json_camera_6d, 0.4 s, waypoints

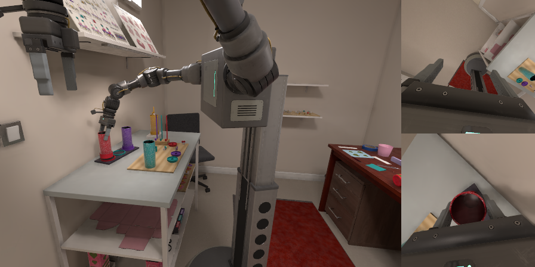R -584 21 1202, -26 97 1, -74 -21 64, 66. L -299 -100 428, -2 96 28, -21 -28 94, 110. Base. Camera 1380, 2 -96 -28
{"right": {"position": [-0.584, 0.021, 1.202], "rotation": [-0.619, -0.157, -0.770, -0.742, -0.206, 0.638], "gripper": 0.066}, "left": {"position": [-0.299, -0.100, 0.428], "rotation": [-0.978, 0.042, -0.203, -0.207, -0.282, 0.937], "gripper": 0.110}, "base": [0.000, 0.000, 0.000]}

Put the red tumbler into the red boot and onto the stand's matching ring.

{"right": {"position": [-0.579, 0.031, 1.209], "rotation": [-0.617, -0.159, -0.771, -0.743, -0.207, 0.637], "gripper": 0.056}, "left": {"position": [-0.299, -0.100, 0.428], "rotation": [-0.978, 0.042, -0.203, -0.207, -0.282, 0.937], "gripper": 0.110}, "base": [0.000, 0.000, 0.000]}
